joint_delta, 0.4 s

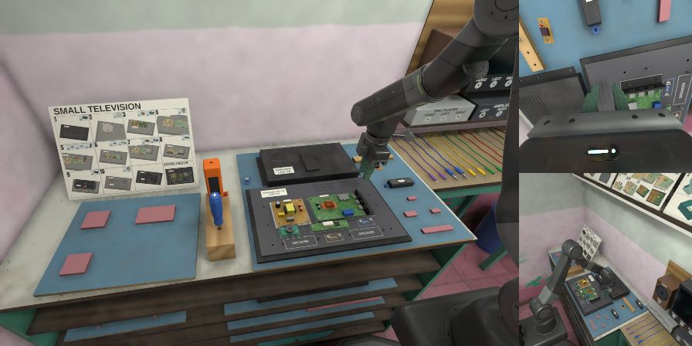R joints -10 44 89 0 47 106, 556 19 88, -1 0 -100, -99 11 1, 26. Torso joints 474. Base. Camera -12 459 637, 74 -12 -66, -16 -99 0

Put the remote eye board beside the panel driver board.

R594562368498568436500 B500500500
